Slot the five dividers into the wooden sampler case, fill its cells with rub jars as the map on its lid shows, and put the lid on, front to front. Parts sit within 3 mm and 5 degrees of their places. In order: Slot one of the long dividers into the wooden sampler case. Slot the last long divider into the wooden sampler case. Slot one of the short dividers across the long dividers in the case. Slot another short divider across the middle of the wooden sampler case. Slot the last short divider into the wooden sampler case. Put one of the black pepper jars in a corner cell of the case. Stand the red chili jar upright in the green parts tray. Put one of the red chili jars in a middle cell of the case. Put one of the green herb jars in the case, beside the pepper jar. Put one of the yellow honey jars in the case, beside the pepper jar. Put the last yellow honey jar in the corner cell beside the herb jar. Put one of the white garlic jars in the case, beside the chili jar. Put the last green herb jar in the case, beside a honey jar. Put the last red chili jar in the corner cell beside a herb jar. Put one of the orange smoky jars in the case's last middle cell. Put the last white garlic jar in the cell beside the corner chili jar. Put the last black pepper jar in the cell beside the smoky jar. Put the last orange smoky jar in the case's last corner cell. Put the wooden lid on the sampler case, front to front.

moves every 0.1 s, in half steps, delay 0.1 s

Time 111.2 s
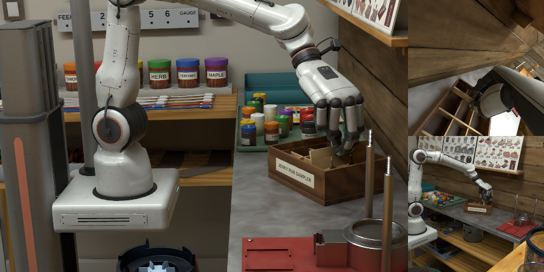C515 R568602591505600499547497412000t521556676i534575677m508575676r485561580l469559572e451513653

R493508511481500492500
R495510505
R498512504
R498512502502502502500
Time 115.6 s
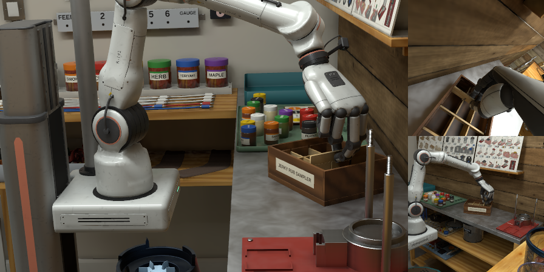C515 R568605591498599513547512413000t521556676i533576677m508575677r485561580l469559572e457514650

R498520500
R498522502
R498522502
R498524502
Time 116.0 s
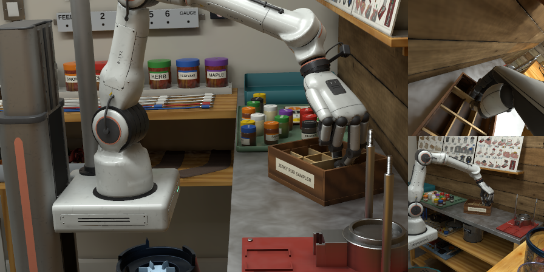C515 R568609591498599513547513413000t521556676i533576677m508575677r485561580l469559572e458515649

R498522500
R498526500
R498528500
hold
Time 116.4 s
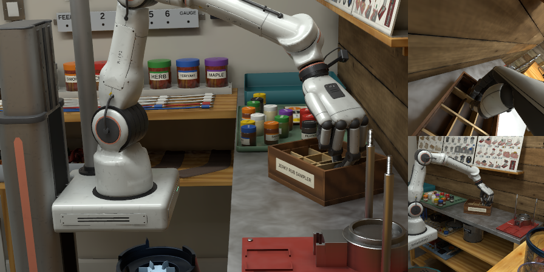C515 R569611591499599510547509412000t521555676i533575677m508573677r485561580l469559572e458515649

hold
R498524500
hold
hold
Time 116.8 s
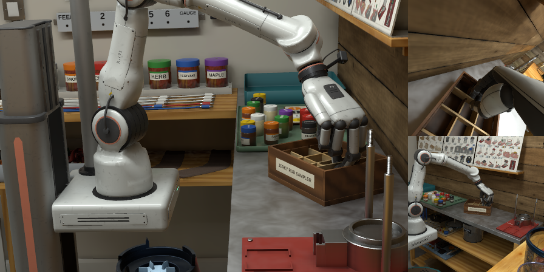C515 R569611591500600509547508412000t521555676i533575677m508573677r485561580l469559572e457515650

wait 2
R498518500508500503500
R498514500506500503500
R498508498506500501500
R500504498504500501500
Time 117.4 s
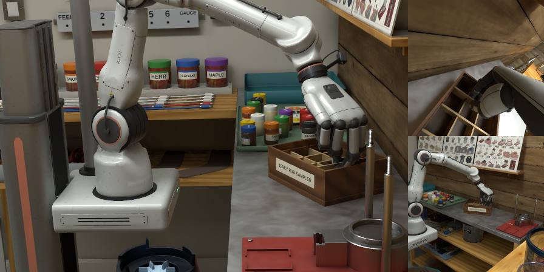C515 R569612591500600508548507412000t521555676i533575677m508574677r485561580l469559572e457514650

R500506498
R500510498502500500500
R500516498
R500520498
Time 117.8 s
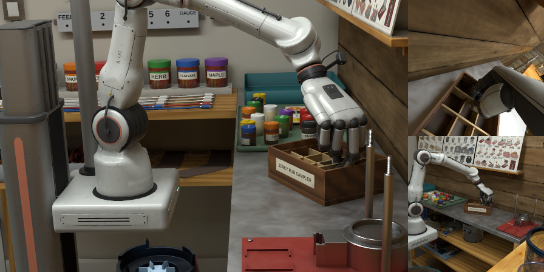C515 R569612591501600506548505412000t521555676i533575677m507573677r485561580l469559572e456514650

hold
hold
R498518498
hold
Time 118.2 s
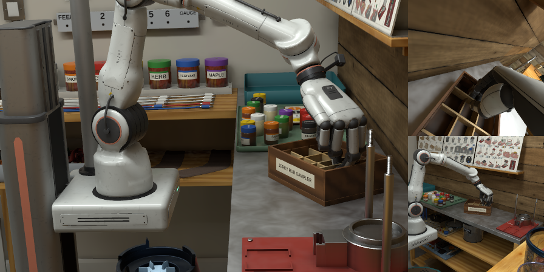C515 R569612591502600505548504412000t521555676i533575677m508573677r485561580l469559572e456514650

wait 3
R500512498506500501500
R500508498504500501500
R500506498502500500500
R500506500502500500500
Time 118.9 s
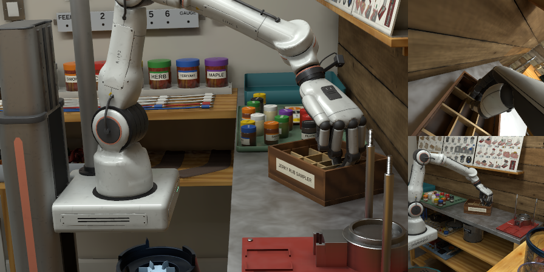C515 R569612591502600504548503412000t521555676i533575677m508574677r485561580l469559572e455514651

R500510498
R500514498
R498516498
R500516498504500502500
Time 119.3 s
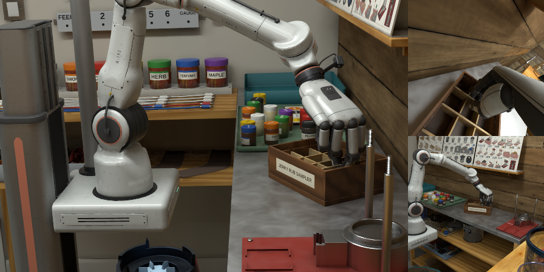C515 R569613591503600503548501412000t521555676i533575677m508574677r485561580l469559572e455514651

R500514498
hold
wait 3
R500508498t502518494i498493497m500493496
R500504498t500501500i500499500m500499500
